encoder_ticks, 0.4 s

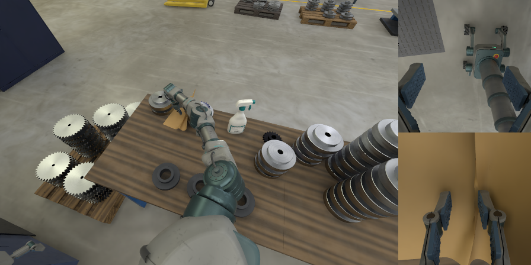R joints 61 53 -57 32 -121 86 -131, 459 -682 31, -20 -19 -96, -92 -29 25, 35. L joints 127 42 -131 107 112 -69 51, 464 230 228, 0 0 -100, 0 -100 0, 96. Torso joints 474. Base. Head -63 55. Camera 18 -63 867, 26 -51 -82, -89 -46 0
2743,2645,1399,2413,667,3030,560,35,3489,2527,554,3261,3326,1258,2624,96,474,0,0,2048,1336,2674

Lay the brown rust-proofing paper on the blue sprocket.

2727,2659,1444,2392,732,3004,527,35,3490,2529,554,3262,3326,1257,2623,96,474,0,0,2048,1337,2674
